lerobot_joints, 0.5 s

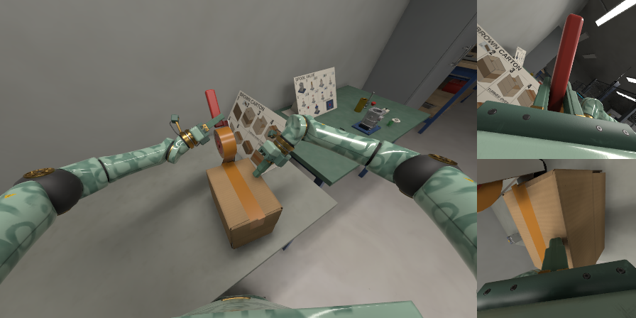R joints 72 34 -77 79 -94 86 -11, 481 -89 212, -24 61 -76, 27 -71 -65, 0. L joints 72 27 -93 65 -117 -46 74, 649 38 340, 53 -80 28, -76 -30 57, 22. Torso joints 398. Base. Head -3 46. Camera 126 -4 656, 70 -4 -72, -5 -100 0
{"right_j1.pos": 71.9, "right_j2.pos": 34.1, "right_j3.pos": -77.5, "right_j4.pos": 78.9, "right_j5.pos": -93.7, "right_j6.pos": 86.4, "right_j7.pos": -10.6, "right_grip.pos": 0, "left_j1.pos": 72.0, "left_j2.pos": 27.0, "left_j3.pos": -92.5, "left_j4.pos": 64.5, "left_j5.pos": -116.6, "left_j6.pos": -46.0, "left_j7.pos": 73.5, "left_grip.pos": 20, "t1.pos": 397.7, "forward.pos": 0.0, "left.pos": 0.0, "turn_left.pos": 0.0, "pan.pos": -3.1, "tilt.pos": 45.9}

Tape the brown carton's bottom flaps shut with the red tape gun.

{"right_j1.pos": 72.0, "right_j2.pos": 34.0, "right_j3.pos": -77.9, "right_j4.pos": 79.1, "right_j5.pos": -94.4, "right_j6.pos": 86.2, "right_j7.pos": -9.8, "right_grip.pos": 0, "left_j1.pos": 78.1, "left_j2.pos": 29.4, "left_j3.pos": -93.5, "left_j4.pos": 65.9, "left_j5.pos": -117.6, "left_j6.pos": -44.0, "left_j7.pos": 77.5, "left_grip.pos": 0, "t1.pos": 397.4, "forward.pos": 0.0, "left.pos": 0.0, "turn_left.pos": 0.0, "pan.pos": -3.1, "tilt.pos": 45.8}
